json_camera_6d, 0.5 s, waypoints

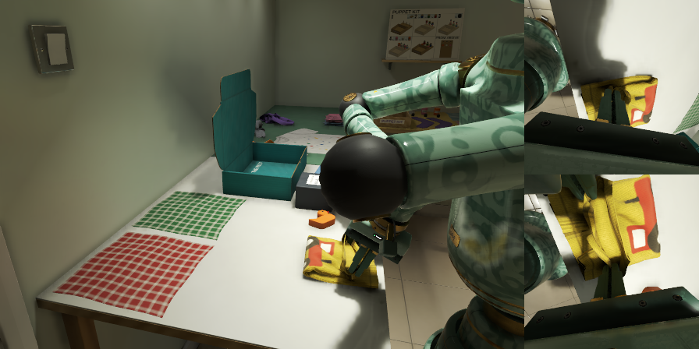R 218 154 841, -34 87 34, -92 -39 8, 3. L 196 194 733, -28 81 52, -84 -47 28, 3. Base. Camera 1266, 0 -93 -37
{"right": {"position": [0.218, 0.154, 0.841], "rotation": [-0.209, 0.287, -0.935, -0.916, -0.392, 0.084], "gripper": 0.003}, "left": {"position": [0.196, 0.194, 0.733], "rotation": [-0.470, 0.354, -0.809, -0.836, -0.472, 0.280], "gripper": 0.003}, "base": [0.000, 0.000, 0.000]}

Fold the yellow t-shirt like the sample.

{"right": {"position": [0.221, 0.153, 0.840], "rotation": [-0.209, 0.285, -0.935, -0.918, -0.387, 0.087], "gripper": 0.023}, "left": {"position": [0.198, 0.194, 0.732], "rotation": [-0.482, 0.355, -0.801, -0.833, -0.470, 0.292], "gripper": 0.022}, "base": [0.000, 0.000, 0.000]}
